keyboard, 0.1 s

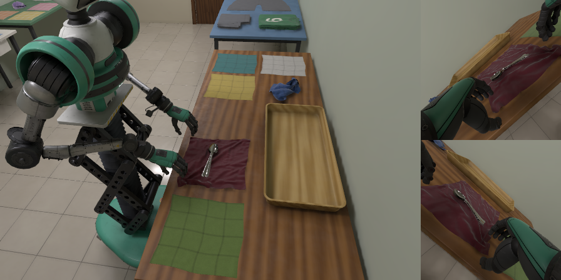R -170 840 772, 19 98 0, 98 -19 -1, 54, tips 15 13 124, 21 81 125, 4 81 125, -13 82 122, -27 84 110. L -141 844 1014, 20 98 -6, -93 21 31, 54, tips 15 -12 124, 21 -81 126, 4 -82 126, -12 -82 122, -28 -84 109. Base. Camera 1680, -2 66 75, 100 3 0

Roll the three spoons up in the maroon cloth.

R> a1 f5 w6 q1 l1 little 0 1 0 L> a1 f5 s1 z2 little 0 -2 0
